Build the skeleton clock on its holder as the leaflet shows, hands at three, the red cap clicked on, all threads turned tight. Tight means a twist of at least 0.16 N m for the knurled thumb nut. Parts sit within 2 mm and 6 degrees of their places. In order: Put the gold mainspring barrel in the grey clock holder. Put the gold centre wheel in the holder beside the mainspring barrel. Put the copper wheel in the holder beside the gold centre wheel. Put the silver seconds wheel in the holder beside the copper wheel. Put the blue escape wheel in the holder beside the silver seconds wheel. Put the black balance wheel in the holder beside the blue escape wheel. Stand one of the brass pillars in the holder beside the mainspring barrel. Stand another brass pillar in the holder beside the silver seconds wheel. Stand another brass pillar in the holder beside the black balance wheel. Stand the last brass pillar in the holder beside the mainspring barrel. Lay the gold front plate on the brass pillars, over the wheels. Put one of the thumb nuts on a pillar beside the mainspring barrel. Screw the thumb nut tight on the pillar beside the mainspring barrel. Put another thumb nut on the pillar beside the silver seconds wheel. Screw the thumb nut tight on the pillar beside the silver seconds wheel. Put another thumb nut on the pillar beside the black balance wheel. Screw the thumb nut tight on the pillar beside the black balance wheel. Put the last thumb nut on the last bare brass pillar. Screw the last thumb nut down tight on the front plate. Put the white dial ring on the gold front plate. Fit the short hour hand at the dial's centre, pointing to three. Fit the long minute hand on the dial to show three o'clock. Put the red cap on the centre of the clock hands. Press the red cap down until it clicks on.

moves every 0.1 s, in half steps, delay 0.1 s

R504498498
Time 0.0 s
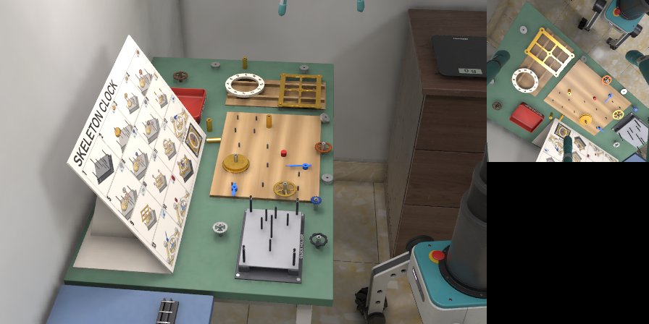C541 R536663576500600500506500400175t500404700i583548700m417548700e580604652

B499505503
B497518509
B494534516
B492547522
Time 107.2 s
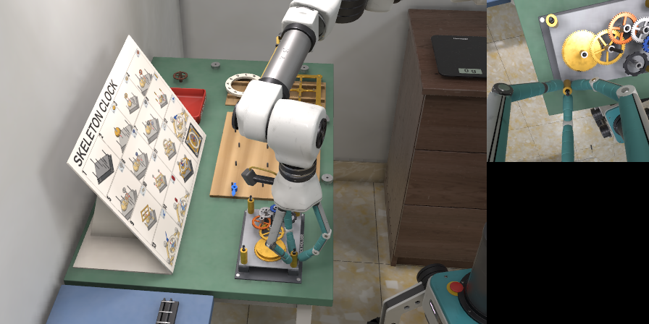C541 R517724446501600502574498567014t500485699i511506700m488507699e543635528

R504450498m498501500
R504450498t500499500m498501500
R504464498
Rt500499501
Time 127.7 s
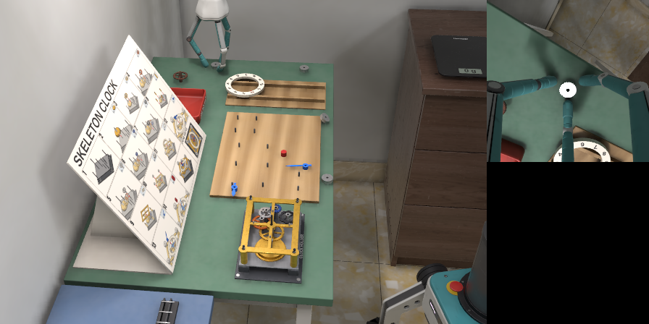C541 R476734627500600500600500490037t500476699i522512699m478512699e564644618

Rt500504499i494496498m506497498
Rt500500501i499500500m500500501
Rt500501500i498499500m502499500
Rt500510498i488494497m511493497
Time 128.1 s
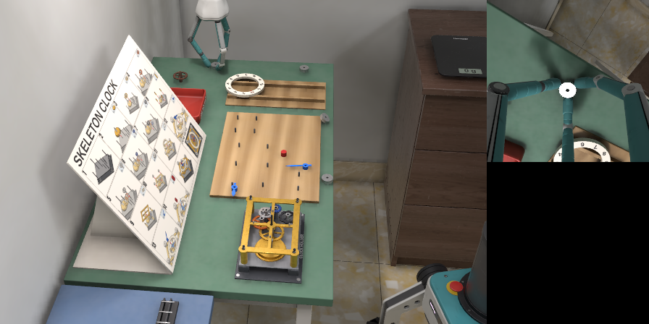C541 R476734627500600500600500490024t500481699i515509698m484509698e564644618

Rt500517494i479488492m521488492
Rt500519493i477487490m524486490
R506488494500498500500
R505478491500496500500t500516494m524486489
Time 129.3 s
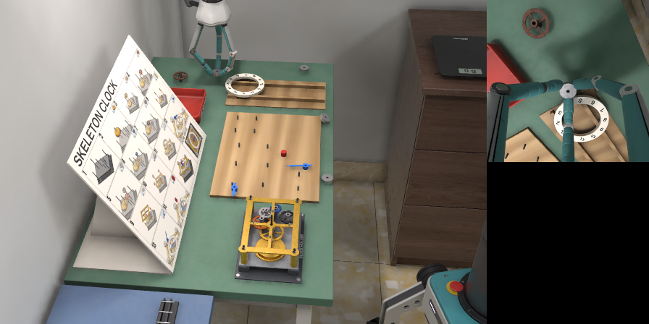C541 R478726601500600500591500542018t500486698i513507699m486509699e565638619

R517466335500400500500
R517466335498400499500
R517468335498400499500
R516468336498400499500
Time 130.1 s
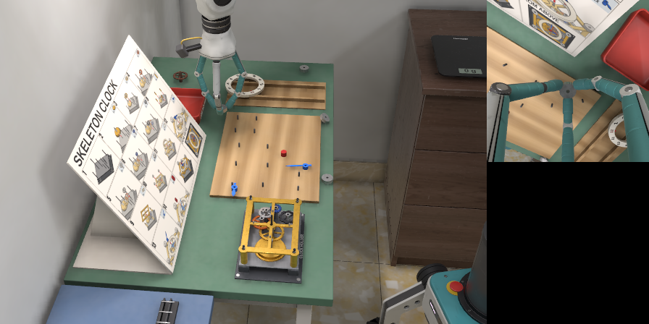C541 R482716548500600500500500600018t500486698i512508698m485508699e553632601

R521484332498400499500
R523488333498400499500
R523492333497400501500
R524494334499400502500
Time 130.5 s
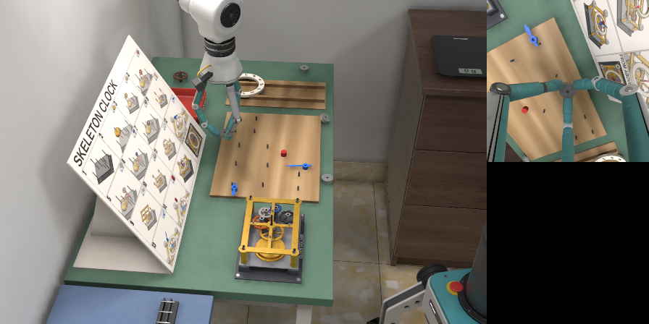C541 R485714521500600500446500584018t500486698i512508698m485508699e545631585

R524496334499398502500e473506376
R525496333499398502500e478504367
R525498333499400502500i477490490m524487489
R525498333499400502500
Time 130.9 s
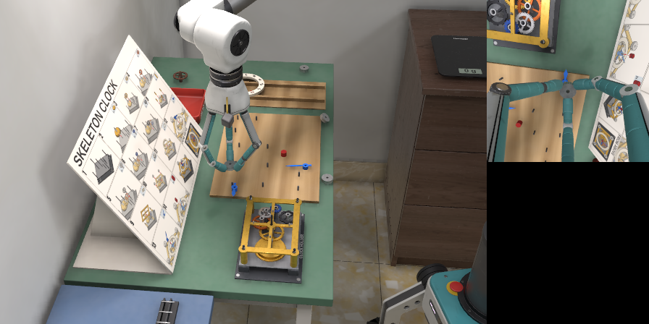C541 R488713493500600500409500541018t500486698i512508698m485508699e541632565

R523498336499402502500
R523496340500404500500
R522498357500412500500
R520498379499426502500
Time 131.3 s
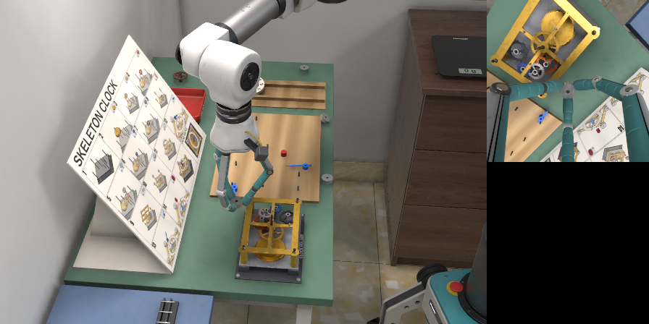C541 R492714467500600500401500487018t500486698i512508698m485509699e540634541

R515504411499444502500
R511512444499464502500
R507516469499480502500
Rt499514495m525487489
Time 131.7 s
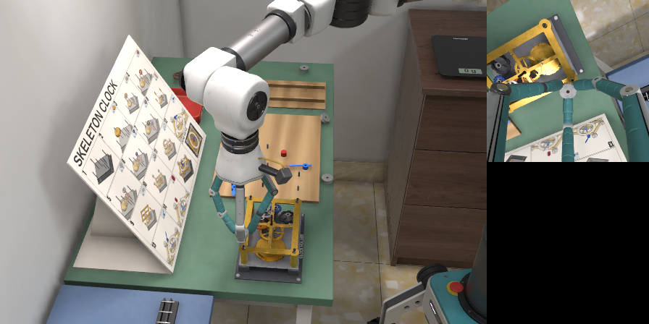C541 R494714450500600500412500453018t500486698i512508698m485509699e544637524

hold
hold
hold
hold
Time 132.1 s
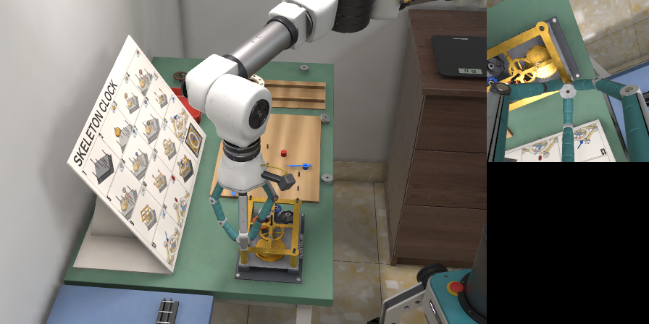C541 R494716448500600499414499449018t500486698i512508698m485509699e545638523

hold
R501498498
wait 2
R503500499
hold
Rt499514496
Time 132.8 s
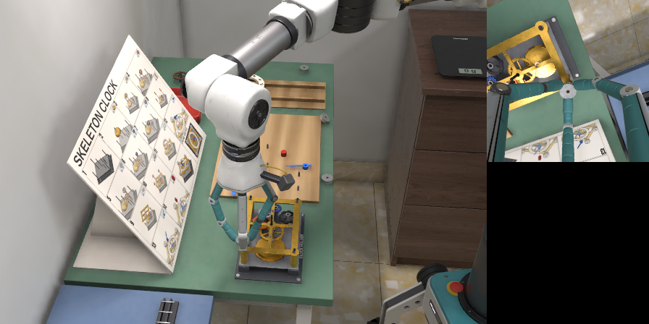C541 R494716448500600499414499450018t500486698i512508698m485509699e545638523

hold
R503498499502498501500
R506498499502496501500
R506498499502492501500
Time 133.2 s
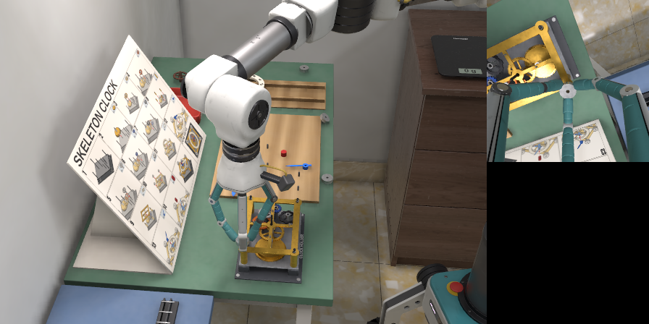C541 R494716448500600499414499449018t500486698i512508698m485509699e545638523

R506500499499490502500t499514495m526487488
R506500499498488503500
R506502499498486503500
R506500499500488504500
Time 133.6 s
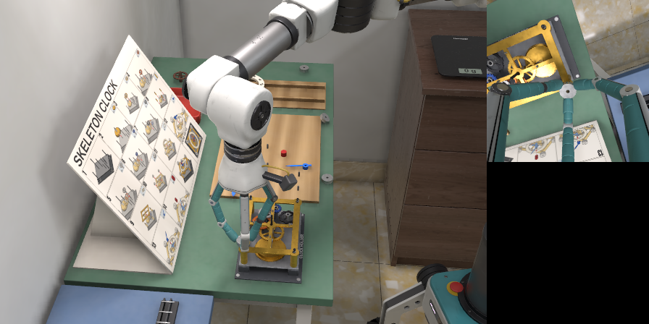C541 R494717448499600499416499445018t500486698i512508698m486509699e544638523

R506502499501490503500
R503502499
R503506499
R503508499
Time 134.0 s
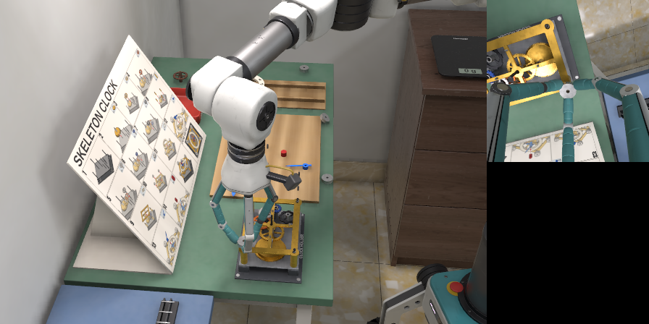C541 R495717448497600499420497440018t500486698i512508698m486509699e544638525

R503510499
R503508499t499514496m525487489
hold
hold
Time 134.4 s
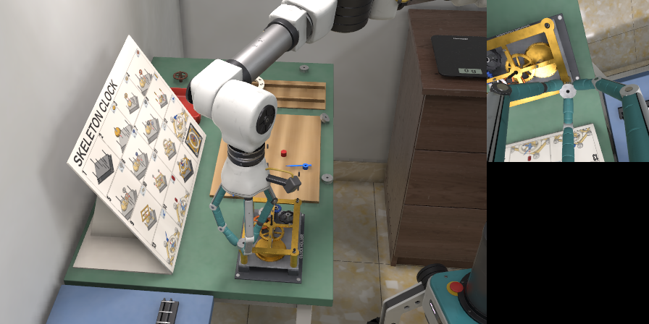C541 R495719448497600499420497440018t500486698i512508698m486509699e544638524

hold
R504500498500548500500
R503500495500598500500
R503500495500640500500
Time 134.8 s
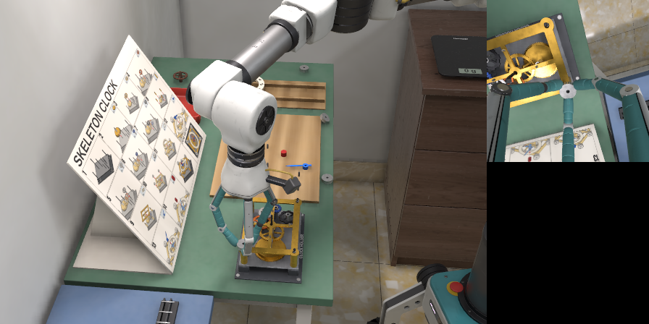C541 R495719448497600499418497443018t500486698i512508698m486509699e544639524

R501500494500654500500
R500500496502656501500
R500500496502658501500t499513496i477491491m525485489
R499500497502658501500
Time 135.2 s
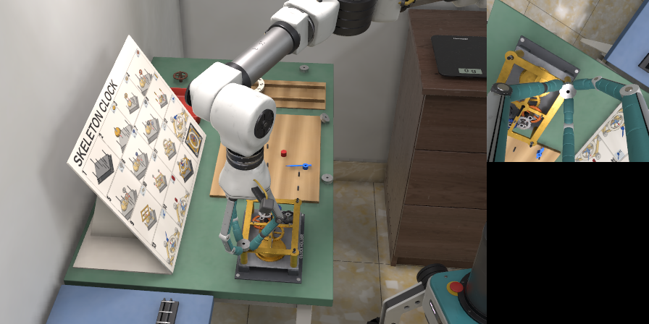C541 R494719448498600501402498521018t500486698i512508698m486510699e545639521

R499500497499658502500
R498500499499658502500
R500500500500658500500
R500500500500658500500
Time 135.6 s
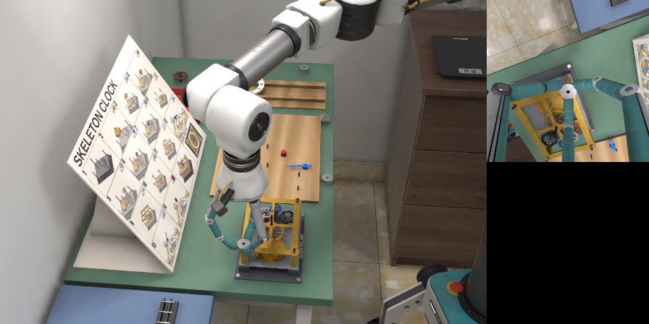C541 R494719448500600503454497589018t500486698i512508698m486509699e546639518

R502500501502658501500
R502500501502658501500
R502500501502658501500
R503500502500660500500
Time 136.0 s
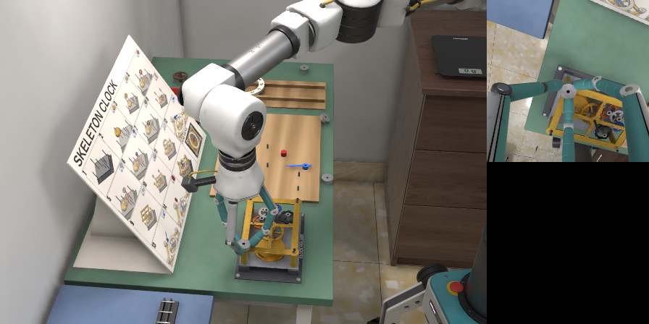C541 R494719448502600502540497592018t500486698i512508698m486509699e547640517

R503500502500660500500
R505500503500658500500
R506500501500658500500e492494516
R506500501500658500500
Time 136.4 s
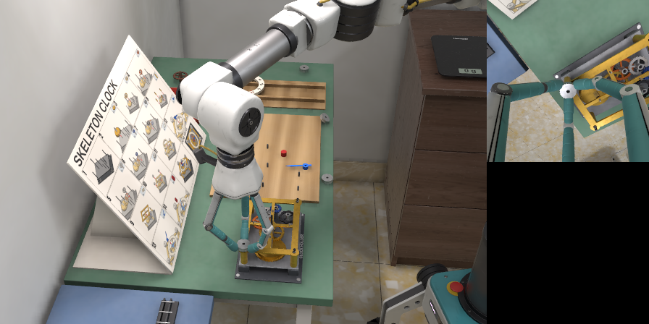C541 R494719448503600500596497526018t500486698i513508698m486509699e546640519

R507500500500658500500
R507500500500658500500t499513496i477492491m526485488
R507500500500658500500
R508500498500660500500
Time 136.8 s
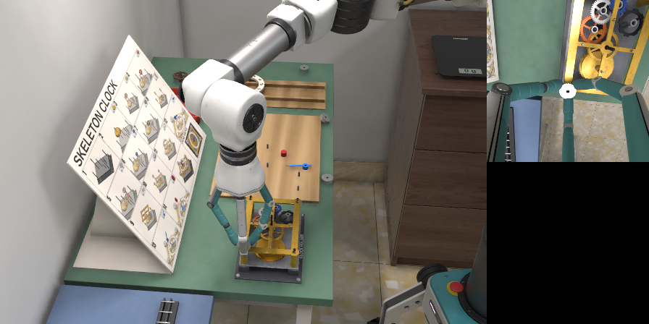C541 R494719449502600497581497442018t500485699i512508698m486509699e544638523

R507500497500660500500t499513496m525486489
R507500497500658500500
R507500497500650500500
R505500496500608500500
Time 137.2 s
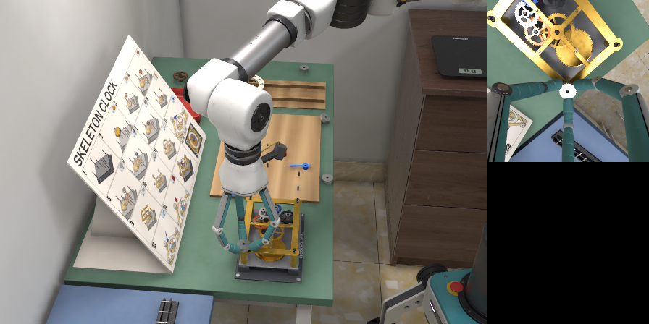C541 R494719448499600497506497400018t500485699i512508698m486509699e544636525

R504500498500562500500
R504500498
hold
hold
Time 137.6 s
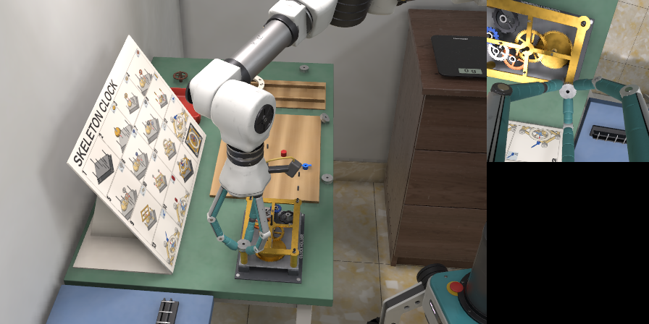C541 R495719448498600498459497409018t500486699i512508698m486509699e544636525

hold
R503500499501494498500t499506498i489496496m513493495
R501500498504490498500t500501500i500500501m500500501
R499500497505484496500t500499500i501500500m499500500
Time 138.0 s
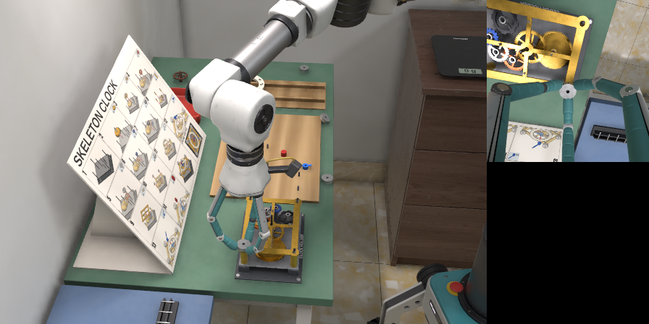C541 R495719448498600498459497409019t500485699i512508698m485509699e544636525

R498498496505472496500t500498500i501501500m499501500
R499498497504438498500t500498499i501501499m499501499
R499498497502400501500t500498500i502501500m498502500
R502498501500372500500t500498500i503502500
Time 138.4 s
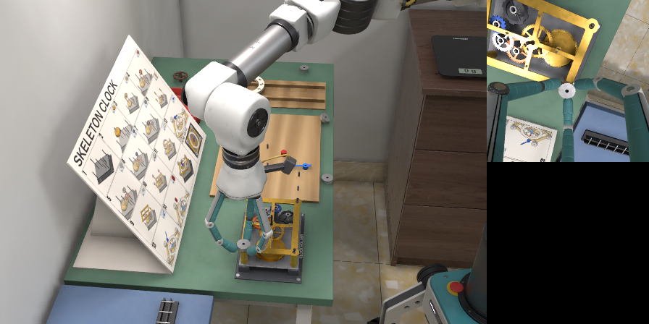C541 R494720448501600500479500402024t500481699i514510698m483510699e545637521

R503498499500358500500t500498500
R503498499500354500500t500498500i502501500
R503498499500354500500t500498500i502500500m499500500
R503498499500354500500i502500500
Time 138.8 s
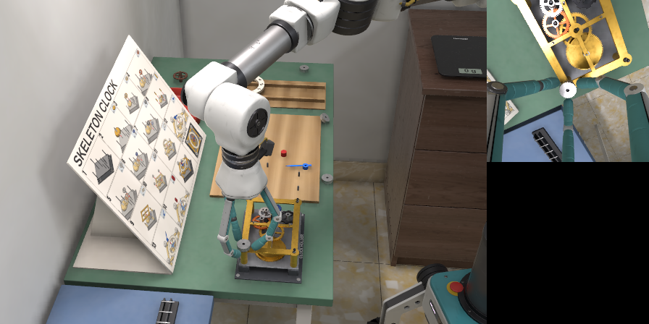C541 R494720448500600500554500416029t500479699i517511699m482511699e545638521

R503498499500354500500t500498501i502500501
R503498499500354500500
R503498499500354500500m499500500
R503498499500354500500i501500500
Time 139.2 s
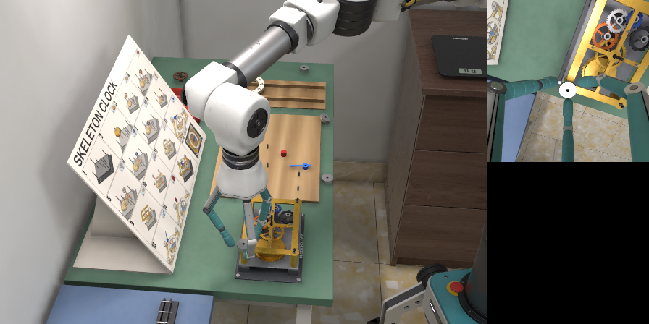C541 R494720448500600500598500482032t500477700i519511700m481511699e545638521

R503498499499354502500
R503498499499354502500
R503498499500354500500
R503498499500354500500
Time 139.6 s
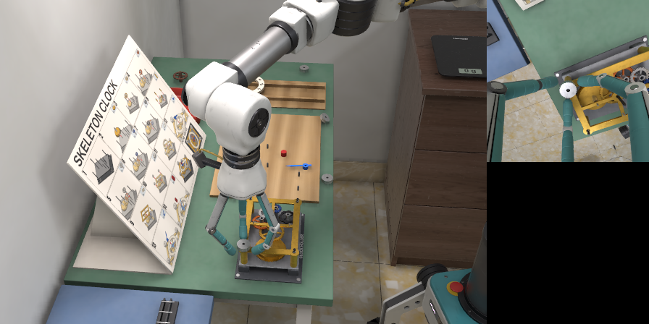C541 R494720448500600500580500560033t500477700i520511700m480511699e545639522

R504498498500354500500
R503498499500354500500
R503498499500354500500
R503498499500354500500
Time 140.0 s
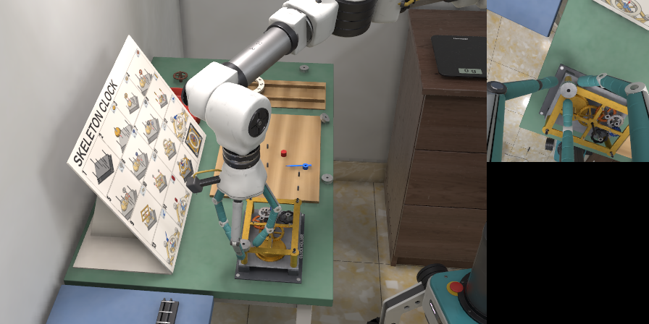C541 R494720448500600500511500599033t500477700i520511700m480511699e545639522

R503498499500354500500
R503498499500354500500
R503498499500354500500
R503498499500354500500
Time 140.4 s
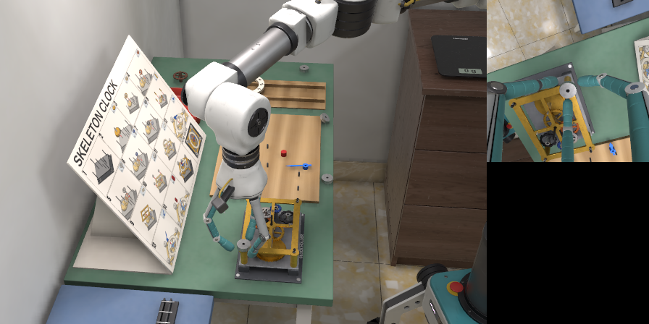C541 R494720448500600500435500576033t500477700i520511700m480511699e545640522

R504498498500354500500
R503498499500354500500
R503498499500354500500
R503498499500354500500
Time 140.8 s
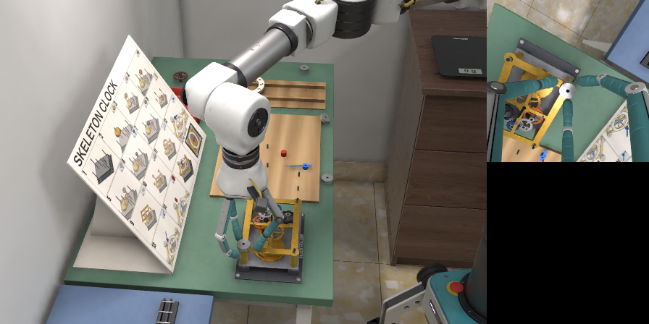C541 R494720448500600500400500504033t500477700i520511700m480511699e545640522

R503496499500362500500
R503496499500400500500
R503496499500444500500
hold
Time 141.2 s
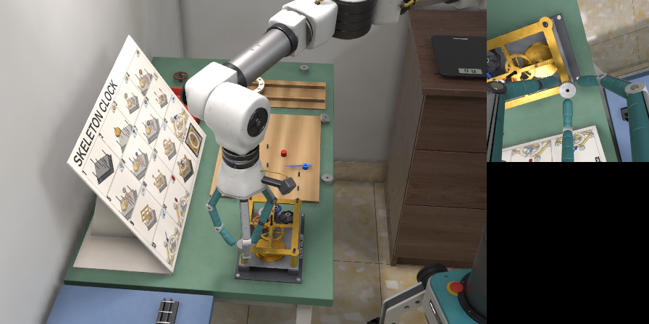C541 R494719448500600500421500438033t500477700i520511700m480511699e545640522

hold
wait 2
R504498498502502501500t500506500i495498500m504498500
R503498499502504501500
R503498499502508501500t500506500i496498500
